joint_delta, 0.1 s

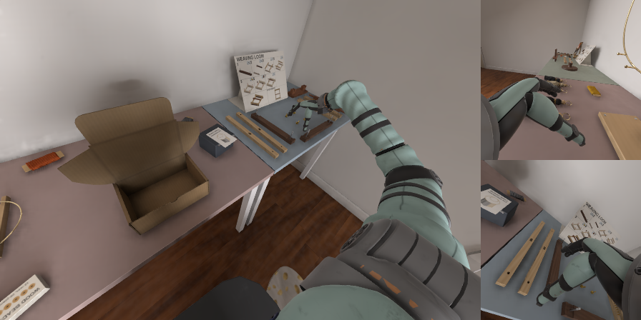R joints 7 76 26 86 103 -80 21, 495 -586 179, 10 8 -99, 99 -9 9, 81, tips 13 -10 103, 18 89 104, 3 90 105. L joints 12 43 20 103 14 -102 156, 474 643 116, 68 45 -58, 49 -86 -10, 81, tips 13 10 103, 18 -89 104, 3 -90 105. Torso joints 192. Base. Camera 177 -50 531, 52 -44 -74, -54 -83 11

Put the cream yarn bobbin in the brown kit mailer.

R497501502504499500504500t500500500i500500500m500500500 L498500502499500505501500t500500500i500500500m500500500 B512471486
